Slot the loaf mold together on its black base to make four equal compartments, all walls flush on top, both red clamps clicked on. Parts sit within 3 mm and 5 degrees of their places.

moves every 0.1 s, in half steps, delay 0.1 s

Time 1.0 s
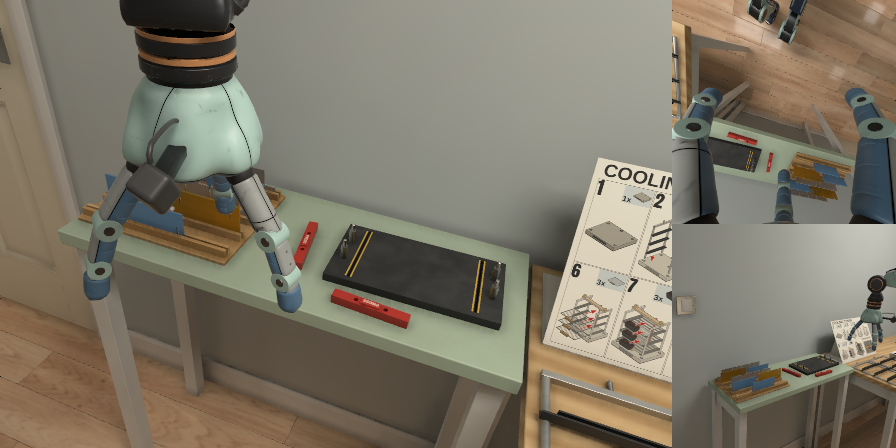C535 R478565329500600499413500550142t500418647i571541647m429541647e486480245

hold
B502501501
B506505503
B511511505
B516516508
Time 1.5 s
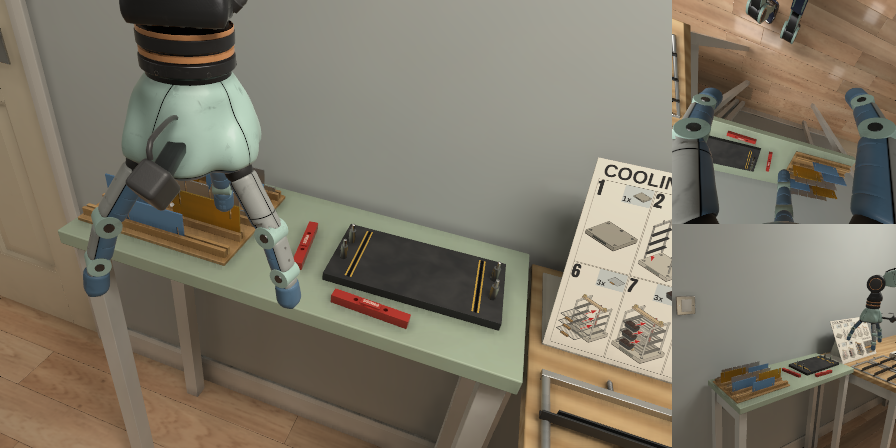C535 R477565331500600500413500549142t500418647i571541647m429541647e486480248

B522521510
B526525513
B530529515
B533532516
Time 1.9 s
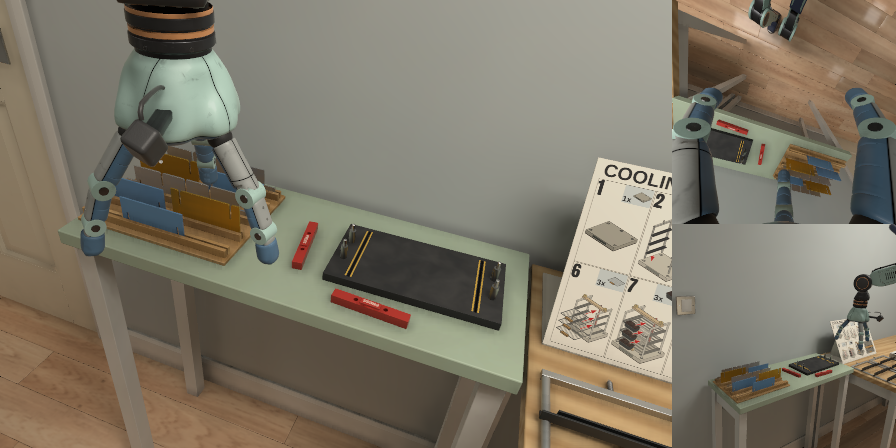C535 R470565346500600500411500546142t500418647i571541647m429541647e482480263

B535534517
B537535518
B538537519
B538537519
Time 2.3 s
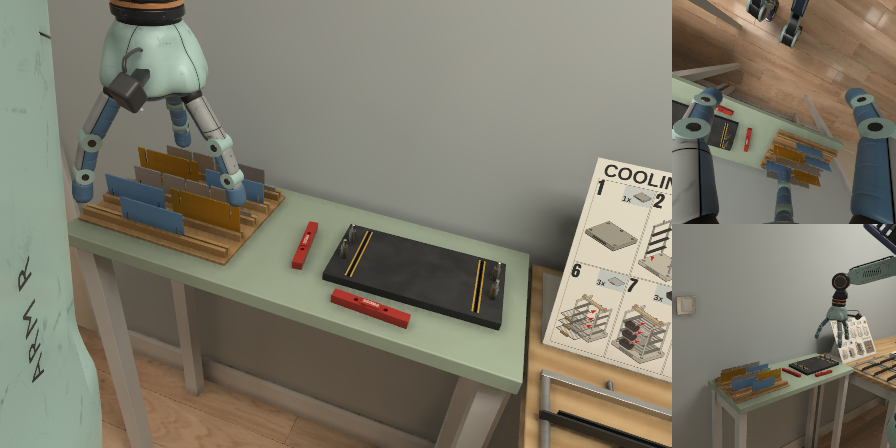C535 R458565367500600500409500541142t500418647i571541647m429541647e475480285

B537536518
B537535518
B533532516
B531530515
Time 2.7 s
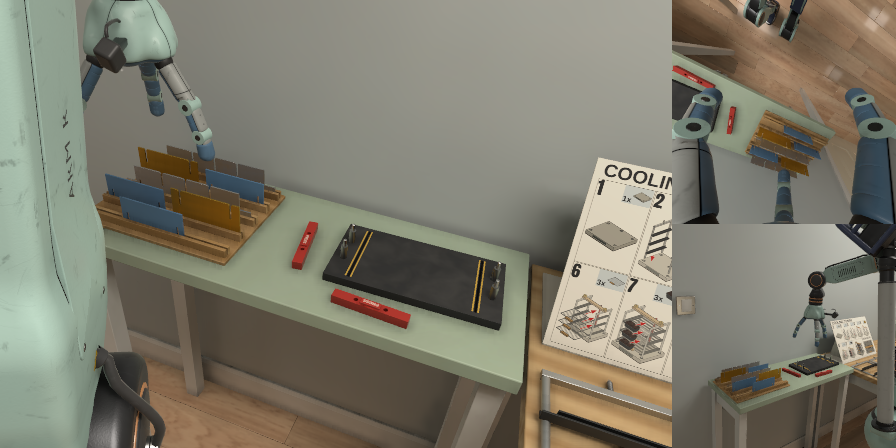C535 R446565387500600499407500536142t500418647i571541647m429541647e467480306

B527526513
B523522511
B518517509
B512512506
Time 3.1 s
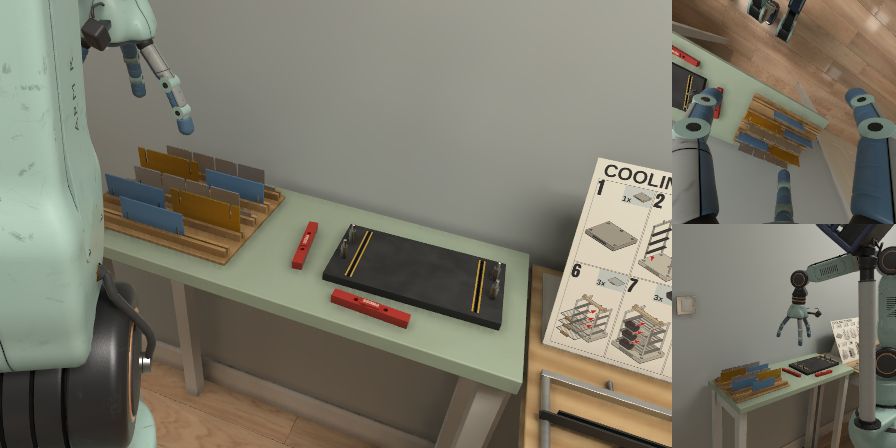C535 R437565400500600499405500532142t500418647i571541647m429541647e461480319

B507507504
hold
hold
R508512512500506500500t500503500i497498500m503498500
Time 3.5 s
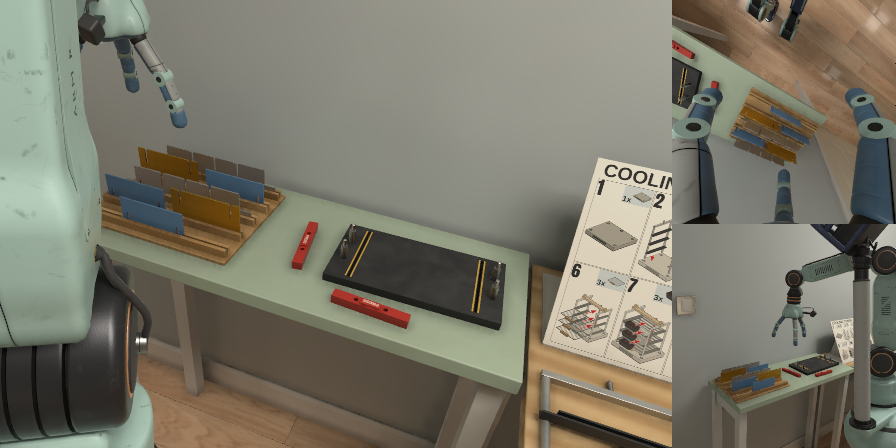C535 R436565402500600499405500532142t500418647i571541647m429541647e460480321

R512526528500516500500t500512500i490494500m510494500
R511532535500526500500i490494500m510494500
R511530530500534500500t500510499i491495499m509495499
R512528528502536499500t500506500i491495500m509495500
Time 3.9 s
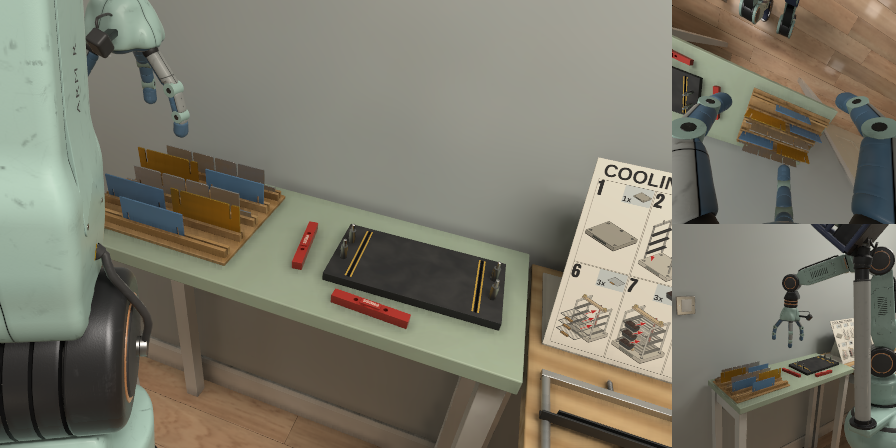C535 R438571408500600499412500548122t500431647i560534647m440534647e458481328

R514528527502538499500t500505500i490495500m510495500
R512528528500538500500t500505500i490494500m510494500
R512526528501536502500t500507500i490494500m510494500
R512528528503536501500t500508500i490494500m510494500
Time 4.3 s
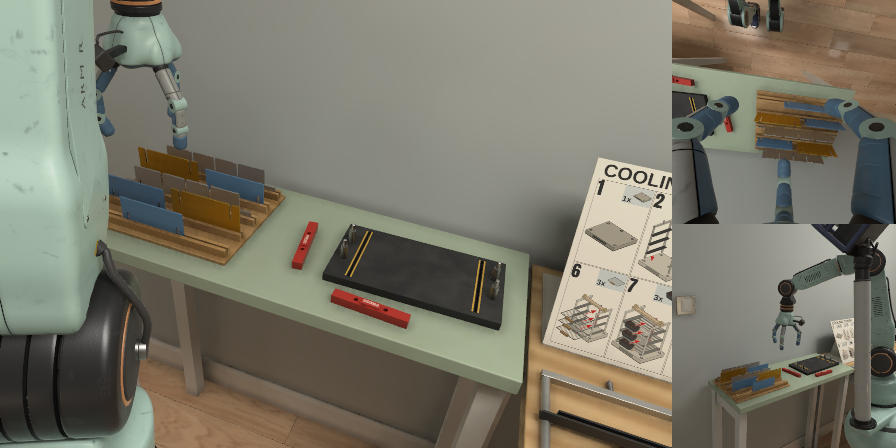C535 R441577414499600499430500571099t500438647i548528647m452528647e457483335

R512526528502536499500t500508500i490494500m510494500
R512528528500538500500t500508500i490494500m510494500
R512528528500538500500t500509500i490494500m510494500
R512528528502536499500t500509500i489494500m511494500
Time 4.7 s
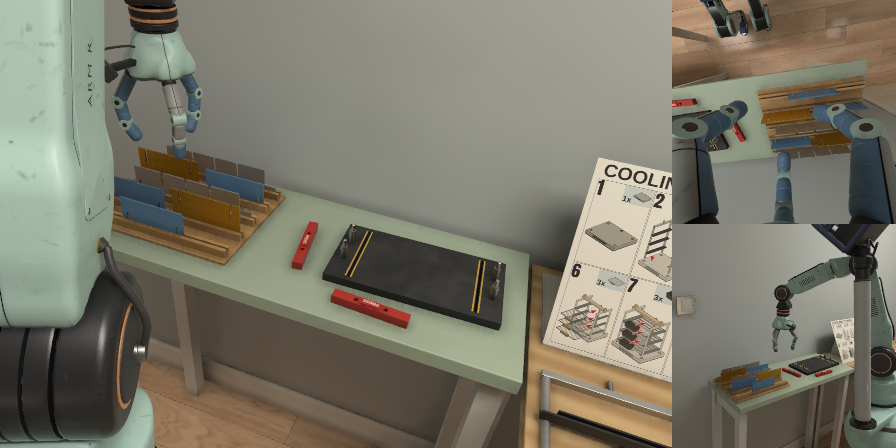C535 R443584420499600499453500588074t500449647i536521647m464521647e457485342

R512528528502536499500t500511500i489494500m511494500
R511528526500536500500t500512500i489494500m511494500
R511528526500536500500t500512500i489494500m511494500
R511530526502538499500t500512500i490494500m510494500
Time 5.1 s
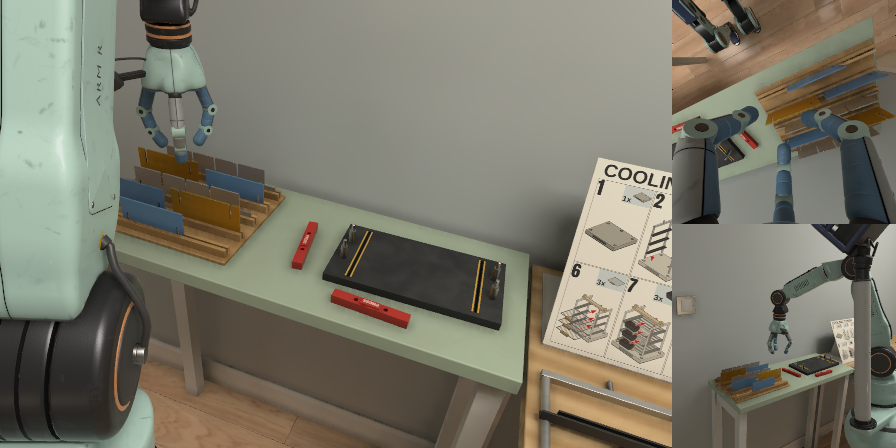C535 R446590426500600499479501598045t500463647i523514647m477514647e456488349

R511530526502538499500t500513500i495497500m505497500
R510532524500536500500t500513500i496498500m504498500
R509534522500536500500t500503499i495497498m505497498
R509532522502536499500t500510496i484491492m516491492
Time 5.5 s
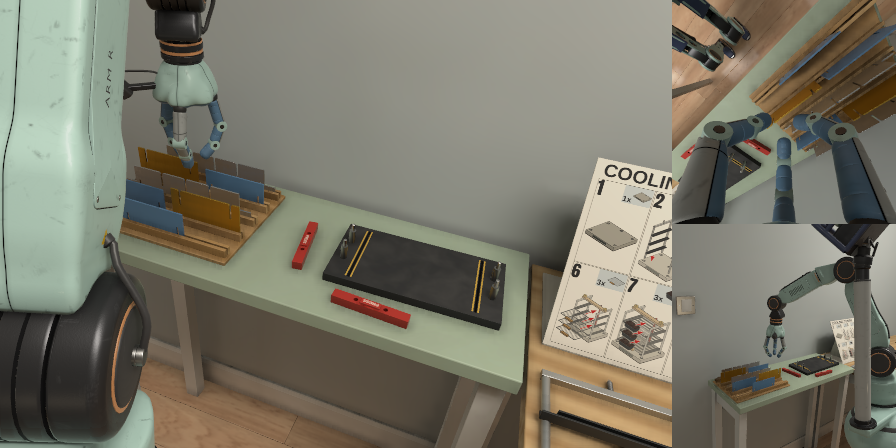C535 R448597431500600499507501600025t500477647i516510647m484510647e456492356

R508536521503536501500t500504499i495497498m505497498
R508546521501532502500t500513496i489494494m511494494
R510552520500526500500t500500502i509505504m491505504
R507552514500516500500
